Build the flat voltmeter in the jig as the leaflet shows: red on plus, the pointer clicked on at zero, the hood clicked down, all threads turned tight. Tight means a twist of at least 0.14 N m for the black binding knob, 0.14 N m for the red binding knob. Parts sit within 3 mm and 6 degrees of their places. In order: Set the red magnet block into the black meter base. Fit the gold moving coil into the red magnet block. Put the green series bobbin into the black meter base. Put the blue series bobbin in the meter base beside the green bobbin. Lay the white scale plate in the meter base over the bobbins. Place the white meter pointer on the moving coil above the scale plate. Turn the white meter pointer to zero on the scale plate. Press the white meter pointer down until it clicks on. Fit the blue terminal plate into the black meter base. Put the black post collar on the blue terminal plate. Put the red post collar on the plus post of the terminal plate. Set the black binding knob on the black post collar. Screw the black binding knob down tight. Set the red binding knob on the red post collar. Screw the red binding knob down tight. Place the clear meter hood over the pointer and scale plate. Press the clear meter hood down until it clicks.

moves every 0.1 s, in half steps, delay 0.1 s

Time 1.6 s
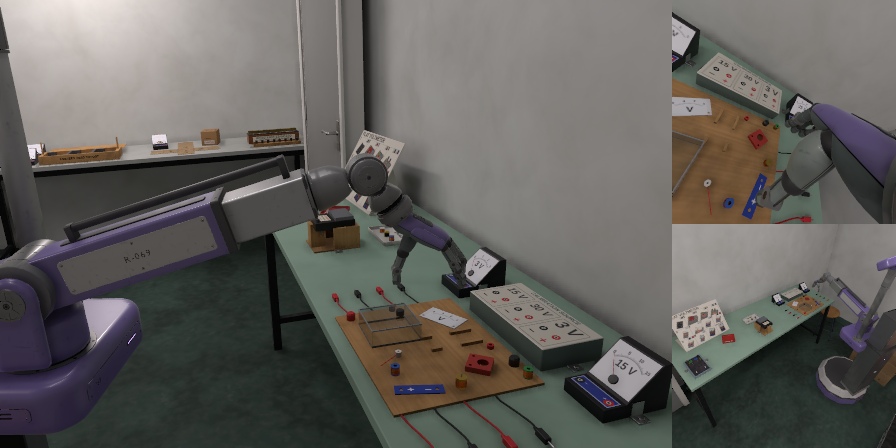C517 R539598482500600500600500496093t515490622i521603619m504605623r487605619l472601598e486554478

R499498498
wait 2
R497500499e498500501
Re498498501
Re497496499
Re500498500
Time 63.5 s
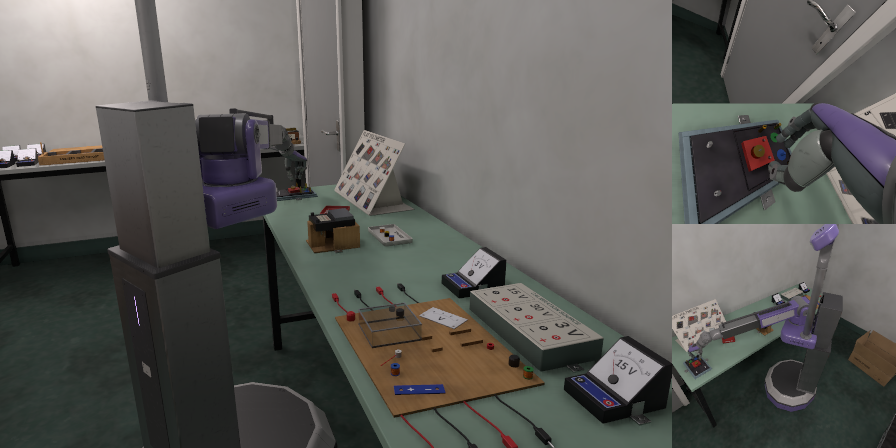C517 R459625826500600500559500581030t515525622i523569623m507570623r492531578l482532570e442571776

R568466408499518498500
R576464400500520500500
R582464395500520500500
R583470392500520500500
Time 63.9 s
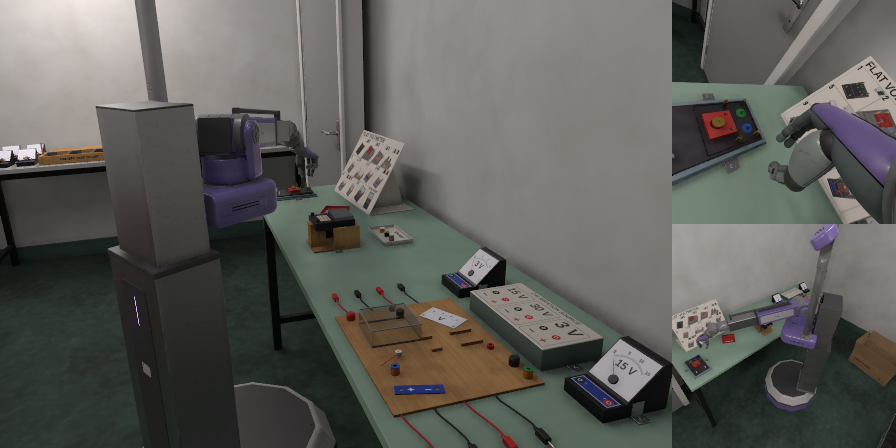C517 R474619807500600501569500572030t515525622i523569623m507570623r492531578l482532570e452565759

R583476392500520500500
R583486392497520499500
R584492390497520499500
R586498389499520498500
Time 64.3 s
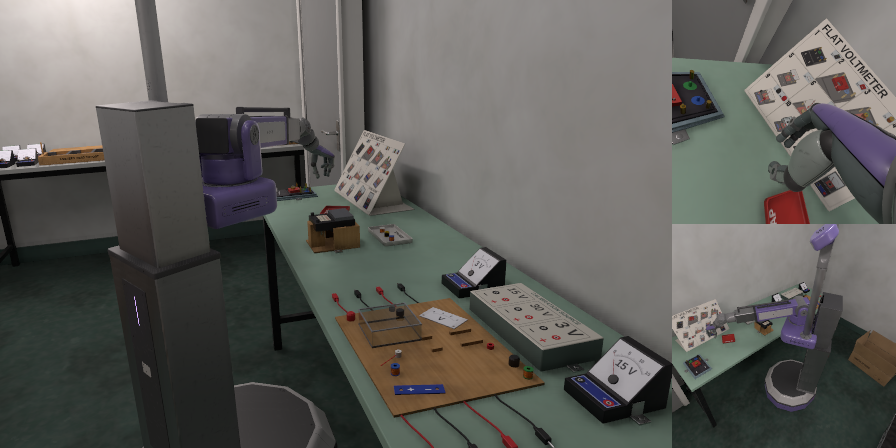C517 R491616785500600500579500562030t515525622i523569623m507570623r492531578l482532570e463563741

R585498392500520500500
R585498392500518500500
R585498392497518499500
R586500389497518499500
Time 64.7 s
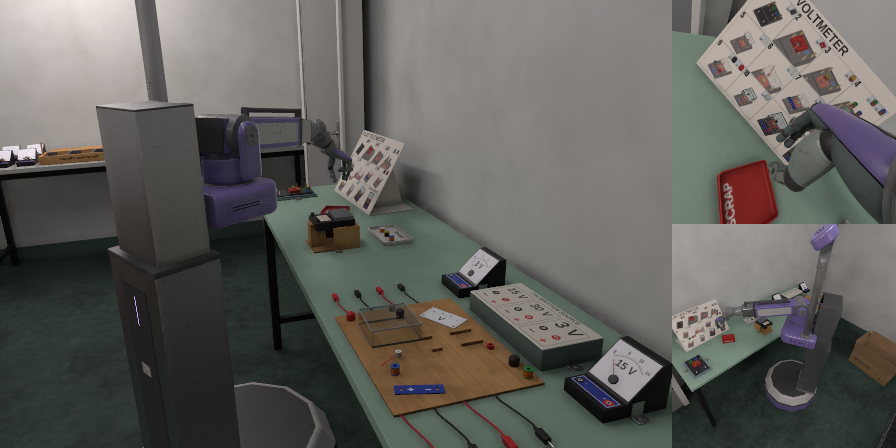C517 R509615763500600501586500551030t515525622i523569623m507570623r492531578l482532570e475562723

R586500389499518498500
R586500389499518498500
R584498390499516498500
R584498390499516498500
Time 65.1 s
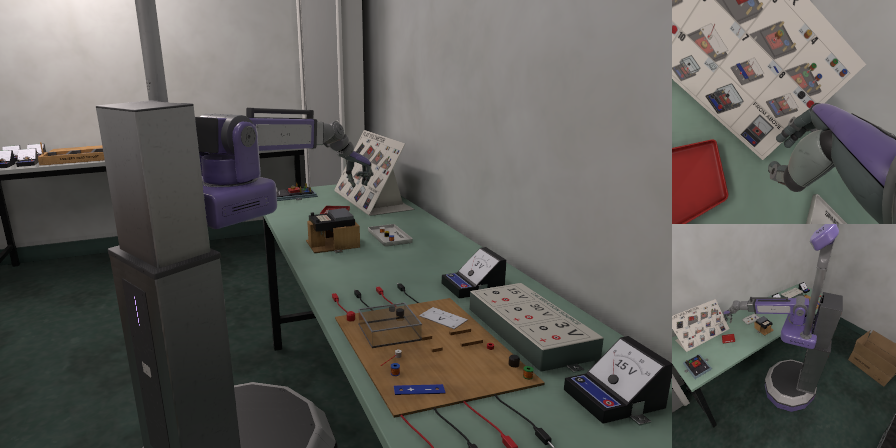C517 R526616740500600501592500540030t515525622i523569623m507570623r492531578l482532570e487562706

R582500391497516499500
R583500388498516501500
R583500386500516500500
R578498386499516498500
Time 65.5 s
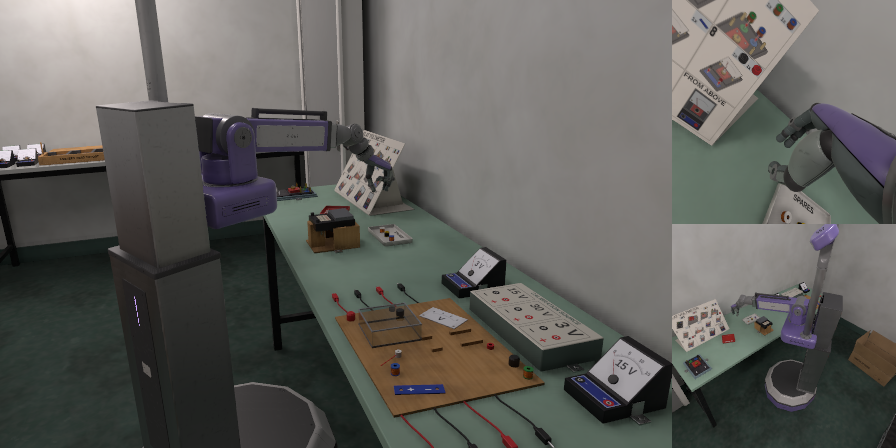C517 R543616717499600501596500529030t515525622i523569623m507570623r492531578l482532570e499562689

R576500385497514499500
R570500383497514499500
R566500378499514498500
R560498374499514498500
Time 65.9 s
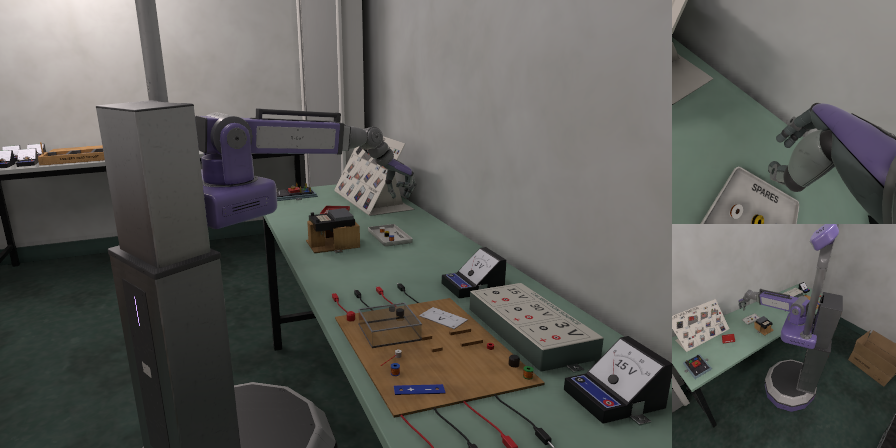C517 R558616694500600501598500520030t515525622i523569623m507570623r492531578l482532570e509562673

R556498370499512498500
R547500371497512499500
R541500367497514499500
R534500366497514499500
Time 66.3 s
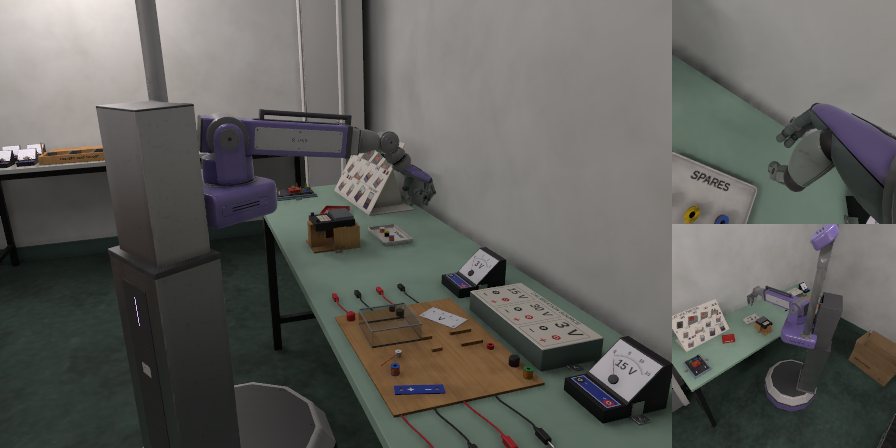C517 R568616667500600500599500511030t515525622i523569623m507570623r492531578l482532570e517562653

R530500366497512499500
R524500364497512499500
R523498365500512500500
R521498361500514500500
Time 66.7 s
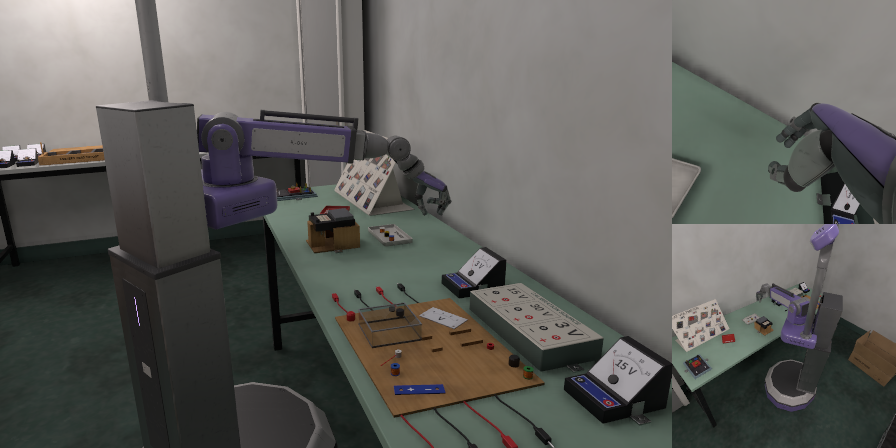C517 R573615639500600501600500502030t515525622i523569623m507570623r492531578l482532570e521562633

R520500364497514499500
R518500365497514499500
R518500365497514499500
R518498365498514501500
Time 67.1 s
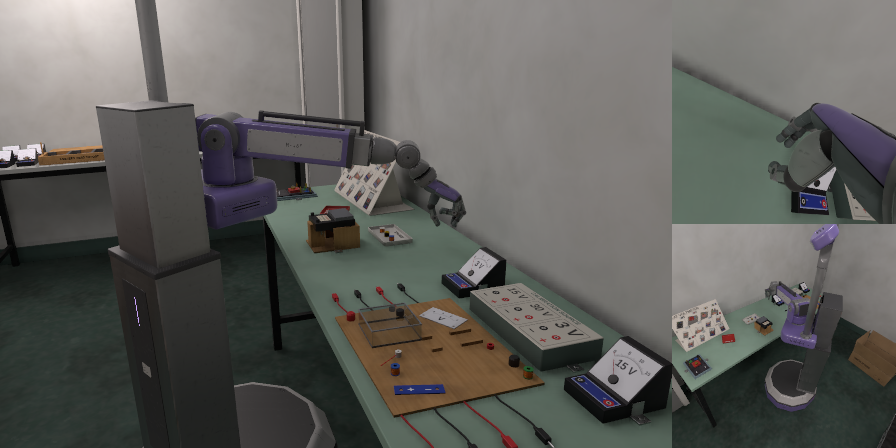C517 R577615611500600501600500492030t515525622i523569623m507570623r492531578l482532570e524562613

R518498365498516501500
R516500364498516501500
R515502366497516499500
R512508365497516499500
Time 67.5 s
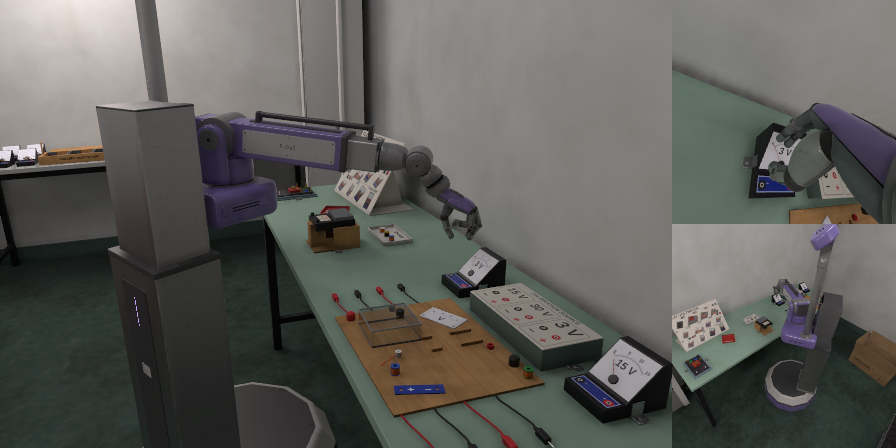C517 R580616583500600501598500481030t515525622i523569623m507570623r492531578l482532570e529563592

R509512364497518499500
R505516364498518501500
R501516366498518501500
R497516367498520501500
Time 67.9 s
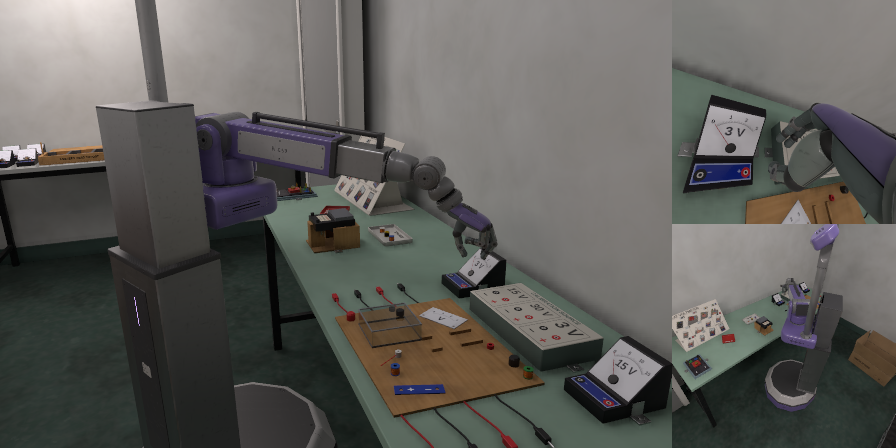C517 R581619555500600500595500469030t515525622i523569623m507570623r492531578l482532570e532565571

R496516364497520499500
R494518365497520499500
R494518365498520501500
R495518366498520501500
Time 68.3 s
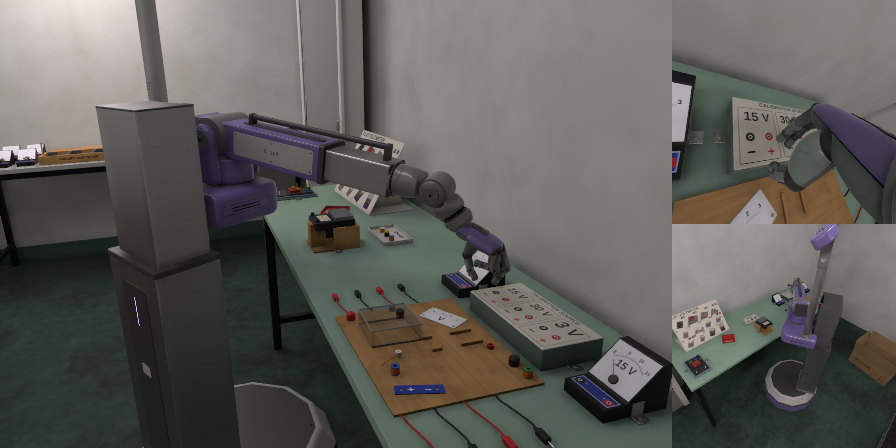C517 R580623527500600500590500456030t515525622i523569623m507570623r492531578l482532570e533569550

R497518366497522499500
R497518367497522499500
R500518368498522501500
R505522369498522501500
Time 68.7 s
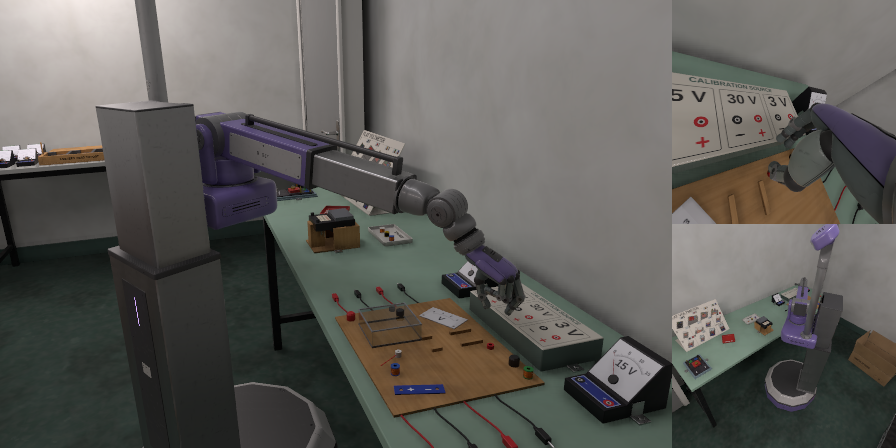C517 R580627499500600500582500443030t515525622i523570623m507570623r492531578l482532570e536572528

R511524379497520499500
R518524398497516499500
R522520422498514501500
R523514448500510500500
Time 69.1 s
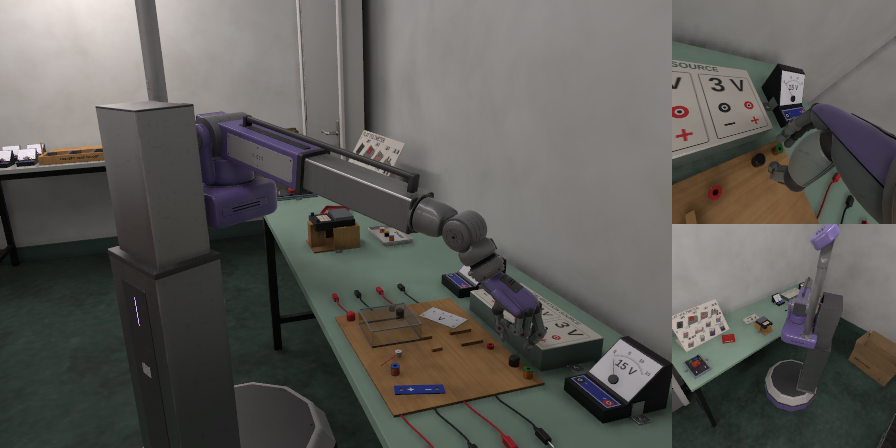C517 R583632477500600500575501433030t515525622i523570623m507570623r492531578l482532570e542577510

R517510468499506498500
R507504486
hold
R501496502498500501500
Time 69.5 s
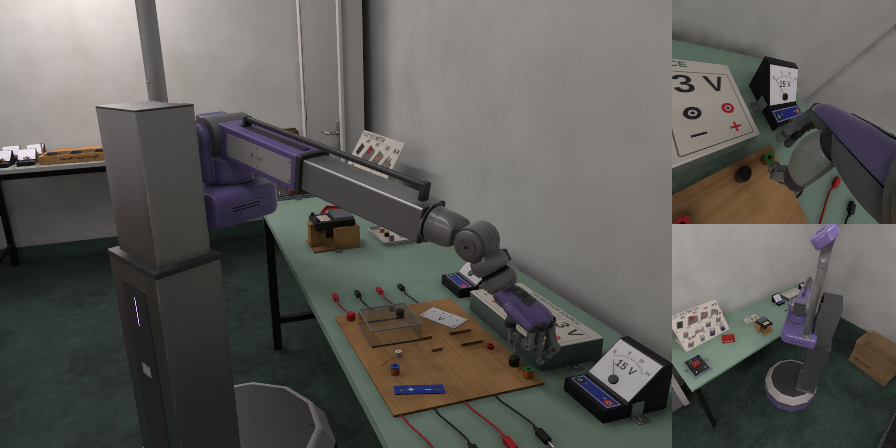C517 R585633472500600500573500432030t515525622i523570623m507570623r492531578l482532570e544579506

hold
R501498502
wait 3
R500498504
R499498507
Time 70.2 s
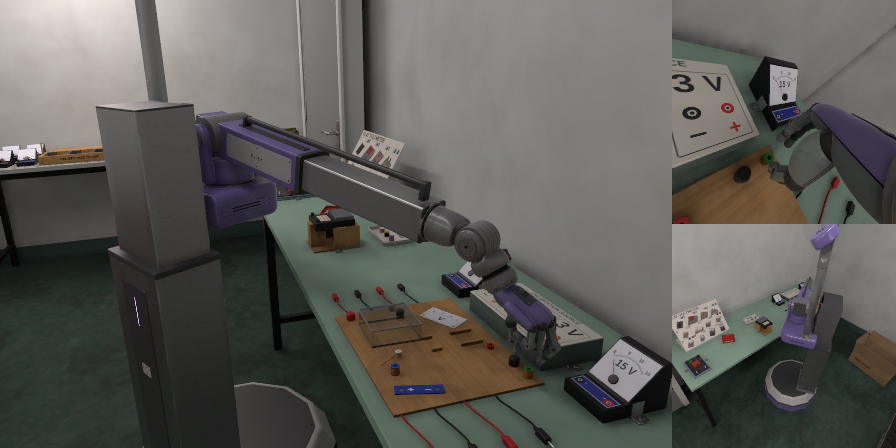C517 R585633472500600500573500432030t515525622i523570623m507570623r492531578l482532570e545579507

hold
hold
hold
R499504503
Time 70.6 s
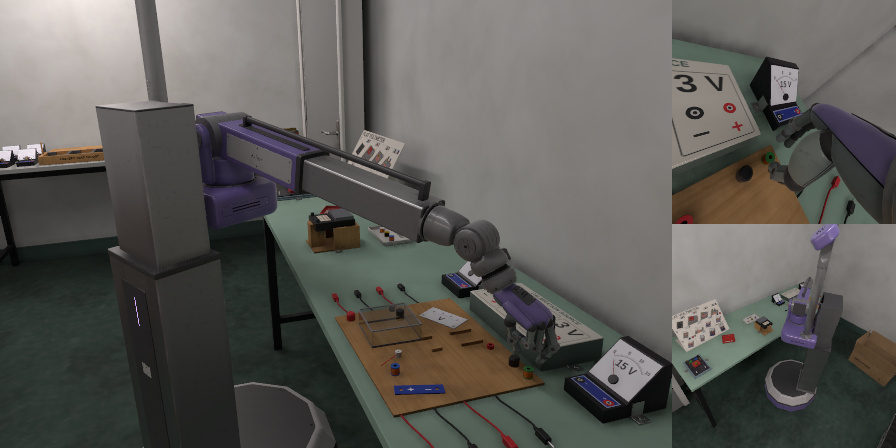C517 R585633473500600500573500432030t515525622i523570623m507570623r492531578l482532570e544579507

R499510503
R501520502
R500528500
R499530503
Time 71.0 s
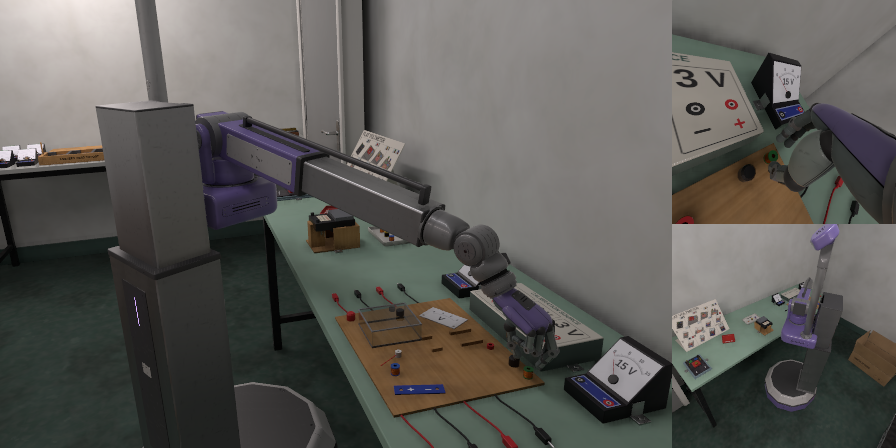C517 R585637473500600500573500432030t515525622i523570623m507570623r492531578l482532570e545582507

R499526503
R499516503
R500510500
hold
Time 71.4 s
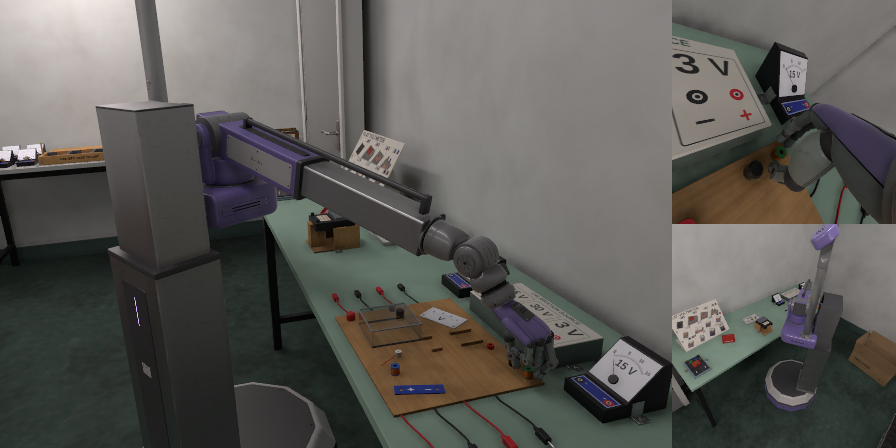C517 R585642473500600500573500432030t515525622i523570623m507570623r492531578l482532570e545586507

hold
Rt500501500m500499500
Rt500505500i500497500m500496500
R499498503
Rt500504500i500497500m500496500
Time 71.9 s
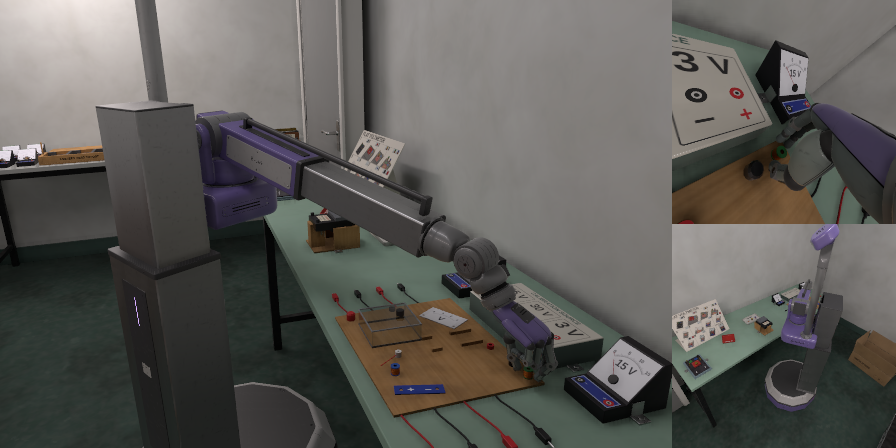C517 R585642473500600500573500432024t515528622i523567623m507567623r492531578l482532570e545587507

Rt500504500i500497500m500496500
Ri500497500m500496500
Rt500504500i500496500m500496500
Rt500504500i500496500m500496500
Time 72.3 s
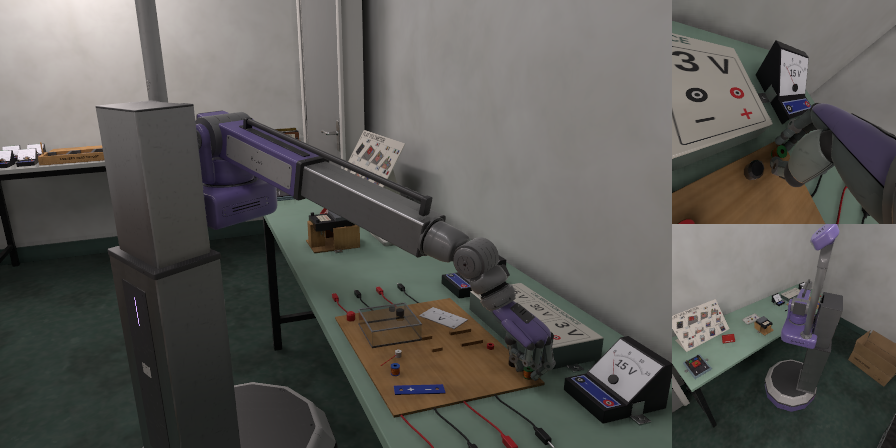C517 R585642473500600500573500432016t515532622i523564623m507563623r492531578l482532570e545587507

Rt500504500i500496499m500496500
Rt500499500i500496499m499500500
Ri501500500m500501500
Rt500505498i500501500m500497499r500500499
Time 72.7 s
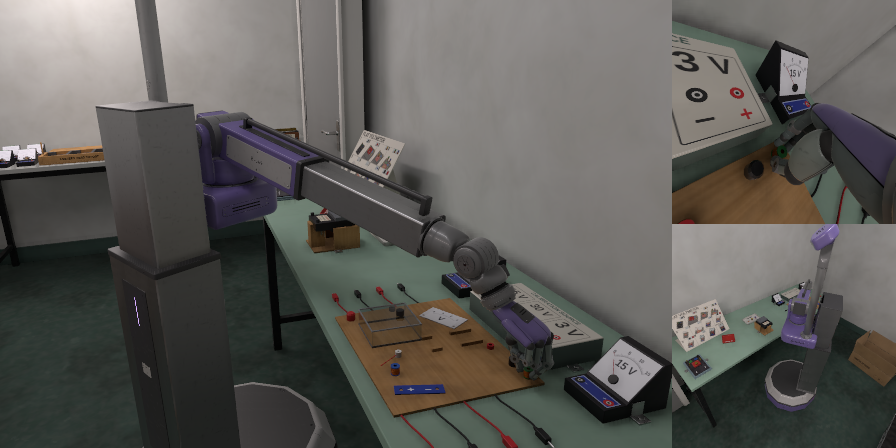C517 R585642473500600500573500432014t515532622i524560622m506562623r492531578l482532570e545587507

Rt501510497i499498500m500495498r500499496l501499497
Rl502499496
R499496503t500507498r500499496
R499494503m500495498r500499496l502499496
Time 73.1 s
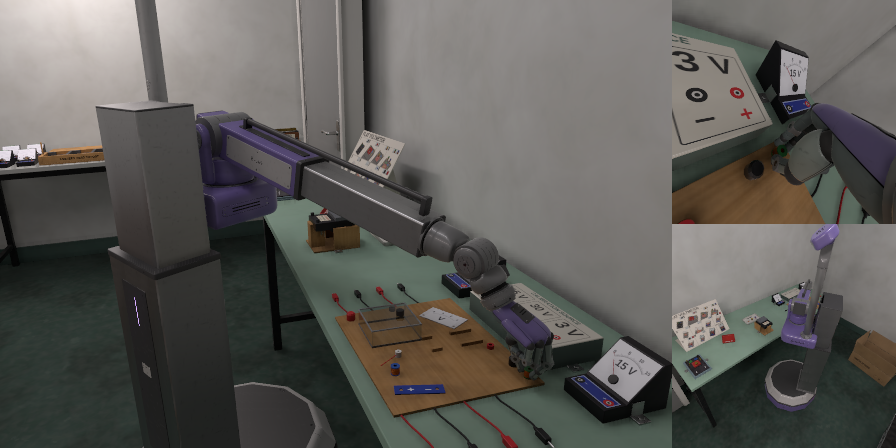C517 R585642473500600500573500432011t516535621i523561623m506561623r492530575l483531567e545586507

R499488503t500507498r500499496l501499496
R501480502r500499496l501499496
R501474502t500508497r500499496l501499496
R501474502i500497499r500499496
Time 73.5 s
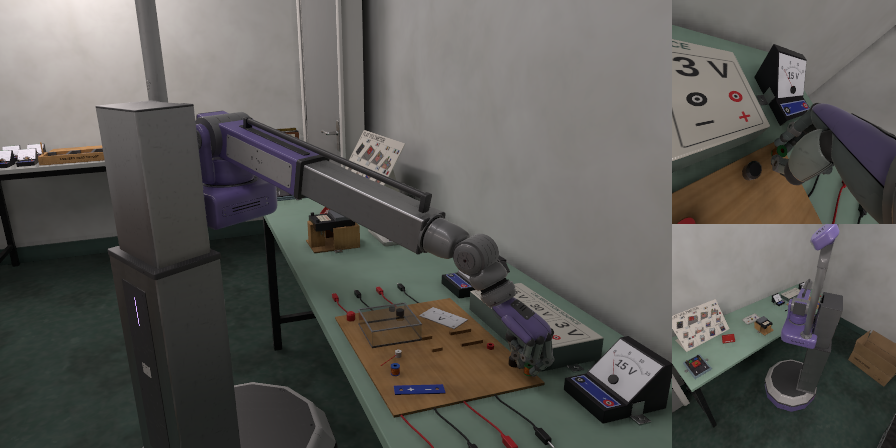C517 R585639473500600500573500432011t516535622i523561623m507561623r492529571l484530562e545584507

R498480501r500499496l500500498
R498488501m499494498r500499496l500501498
Rt500508497r500499496
Rt500509497r500500496l500501499
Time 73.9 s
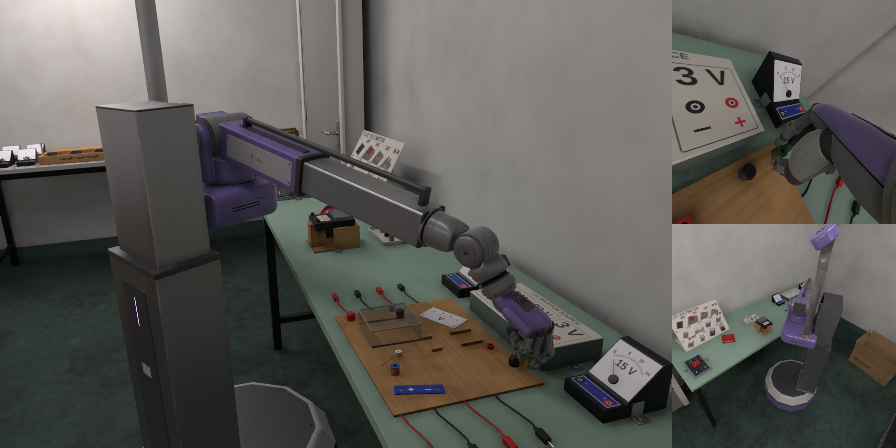C517 R585636473500600500573500432011t516535621i524561622m506561623r492528567l483530558e544581507

Rl500501499
Ri499496499
Rr499501498
R500498504
R495494513t500510497m500494497
R489486525502496499500
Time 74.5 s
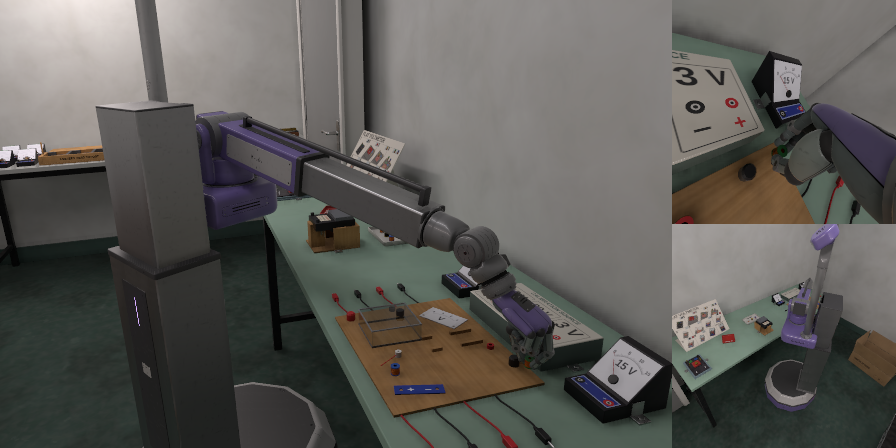C517 R585636473500600500573500432011t515535621i523561622m506561623r492529564l483531557e544581508

R482476543502492499500
R477470565500488500500
R476464592500484500500
R477462611500480500500
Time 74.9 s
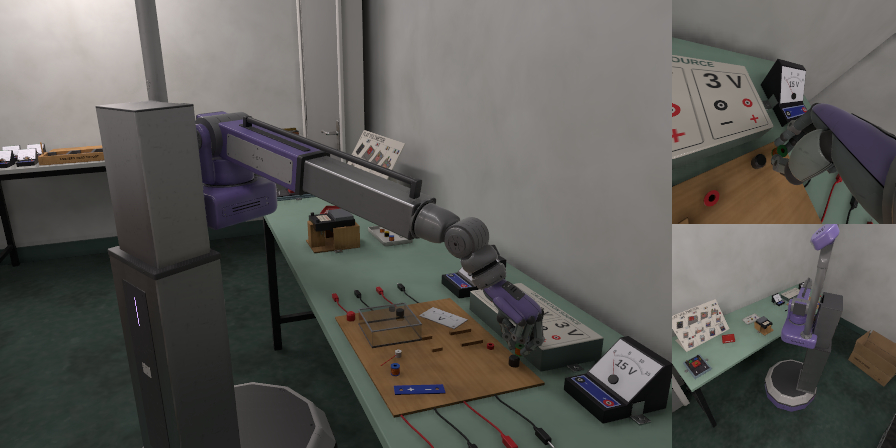C517 R581632483500600500577500436011t515535622i523561622m506561622r492529564l483531557e538577518

R480464625500478500500
R483468633500476500500
R484470636500476500500
R483472639502476499500
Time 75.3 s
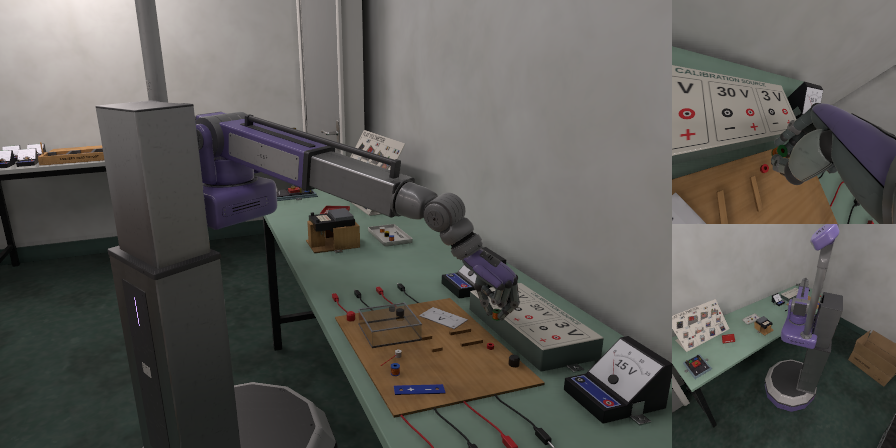C517 R577625509500600499586499449011t515535622i523561622m506561622r492529564l483531557e531570539

R485474638503476501500
R487476637503476501500
R489478637500476500500
R488478639502474499500
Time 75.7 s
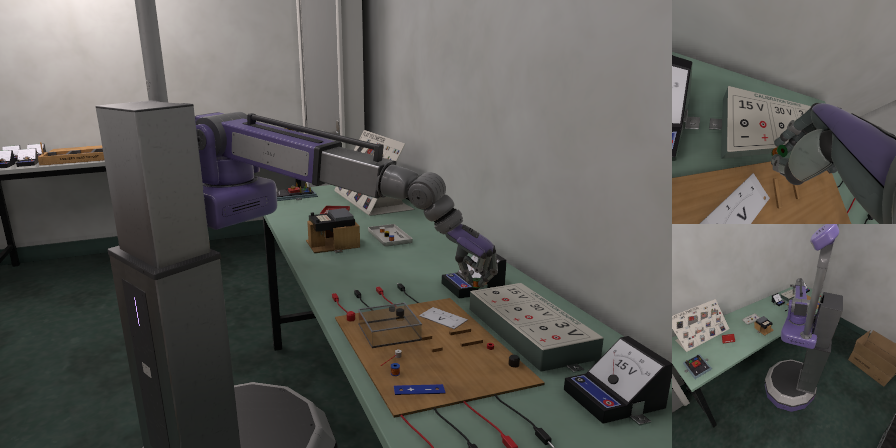C517 R574620537500600500593500464011t515535622i523561622m506561622r492529564l483531557e525566561

R492478638503476501500t499509497m500494498
R492480638503476501500
R494484639502478499500
R497486640502478499500
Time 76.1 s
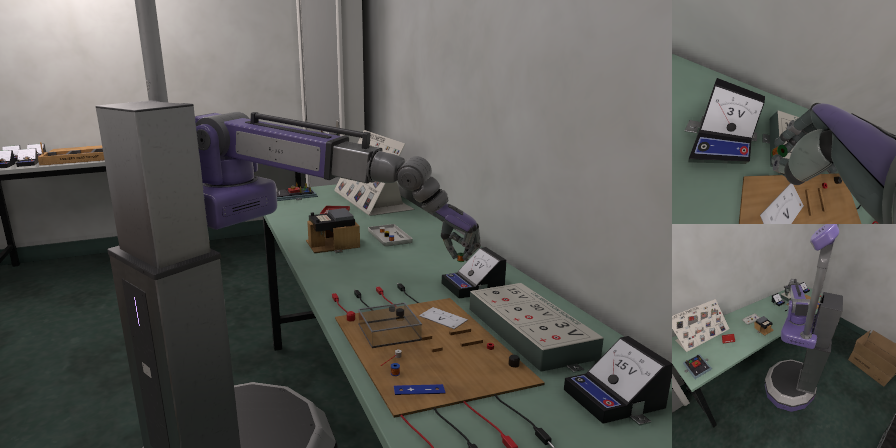C517 R572616565500600500598500481011t515535622i523561622m506561623r492529564l483531557e521563581

R499488641501478502500
R502492637501478502500
R503496639502478499500
R505498638502478499500
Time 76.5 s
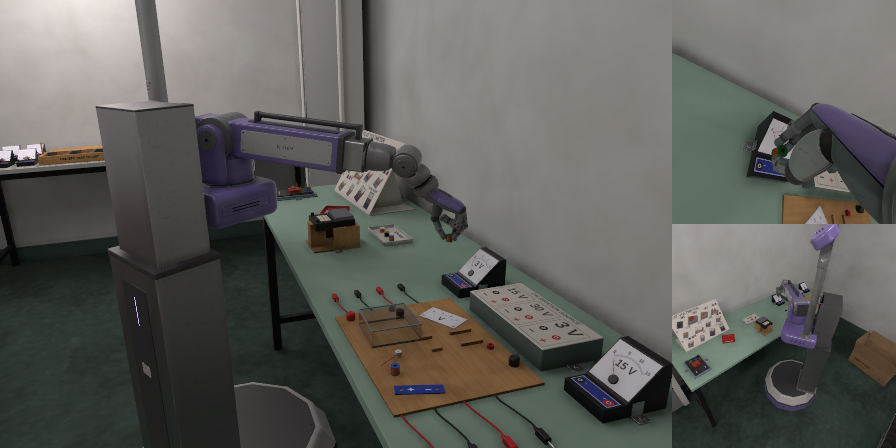C517 R571614593500600499600500496011t515535622i523561622m506561623r492529564l483531557e519561601

R505500638502480499500
R505500643503480501500
R503500639503480501500
R501500640502480499500
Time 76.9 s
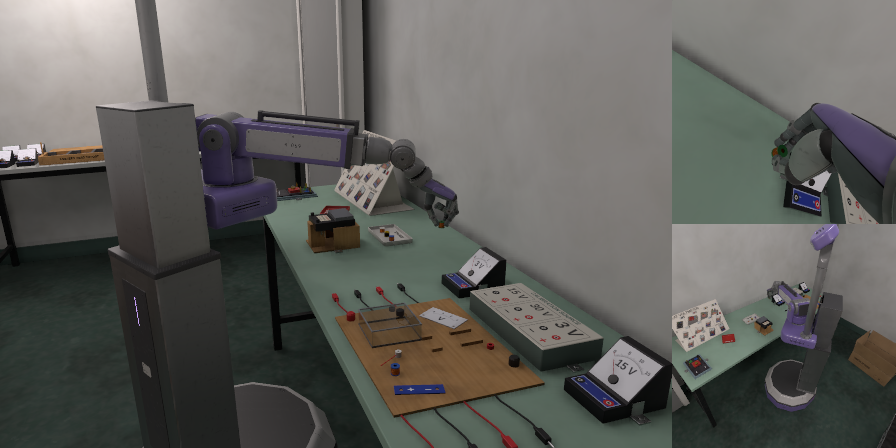C517 R572614622500600499600500510011t515535622i523561622m506561623r492529564l483531557e520561620

R498500641502482499500
R492498639502482499500
R485498638503482501500
R479500639503484501500
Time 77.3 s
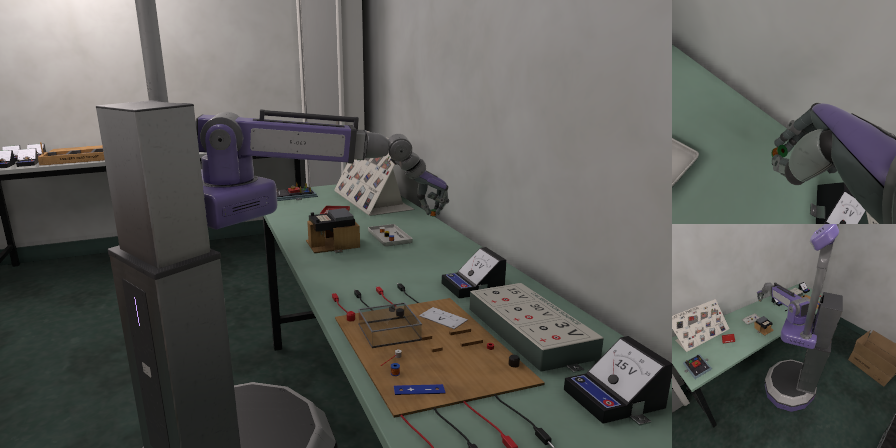C517 R571614650500600499597500523011t515535622i523561622m506561623r492529564l483531557e519561640

R472500638503484501500
R465500636502484499500
R459498633502484499500
R453500631502484499500
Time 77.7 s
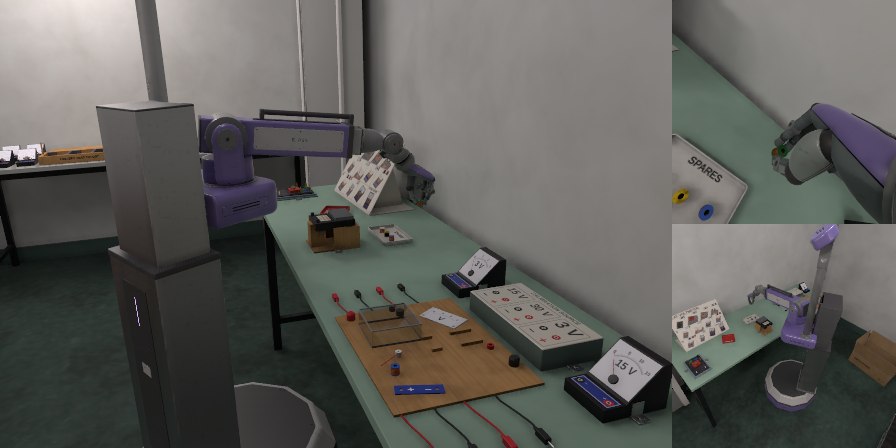C517 R564614678500600499594500534011t515535622i523561622m506561623r492529564l483531557e515561660

R445500628503484501500
R439500624503484501500
R434498622503484501500
R429500620503484501500
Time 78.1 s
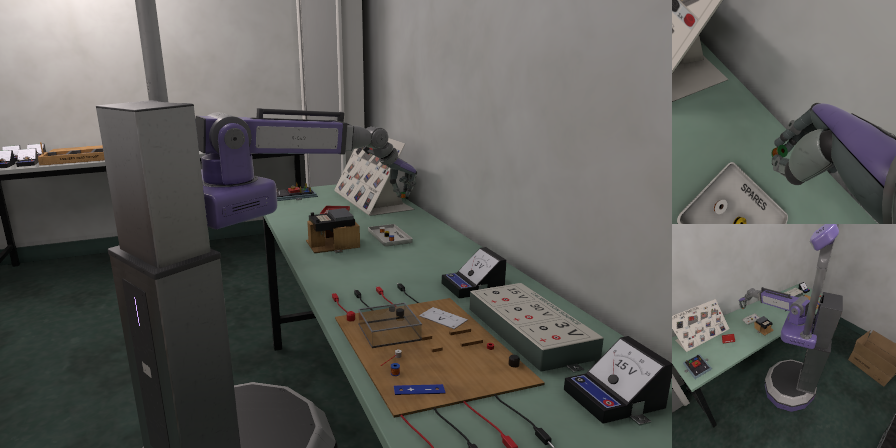C517 R553614704500600500590500544011t515535622i523561622m506561623r492529564l483531557e506561678

R423500616501484502500
R419500613501482502500
R417498612503482501500
R417498612503480501500
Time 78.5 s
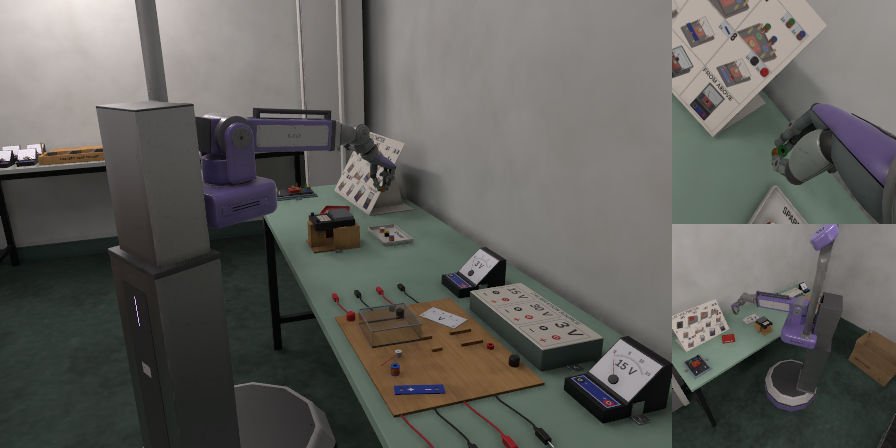C517 R537614727500600499584500554011t515535622i523561622m506561623r492529564l483531557e495561695

R416498610503480501500
R417500612503480501500
R418500611503480501500
R419498613501478502500t501509497m499492497
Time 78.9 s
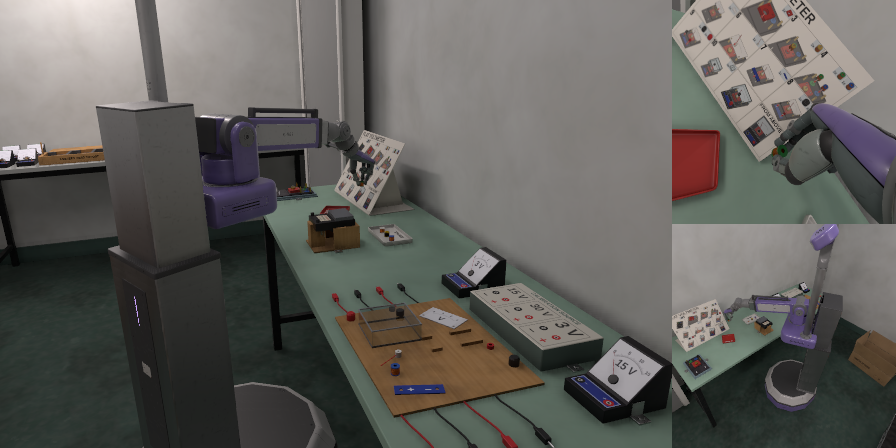C517 R519614750500600500576500565011t515535622i523561622m506561623r492529564l483531557e484561711

R420498615500478500500
R423498616502478499500
R424498615503478501500
R427498616502476504500
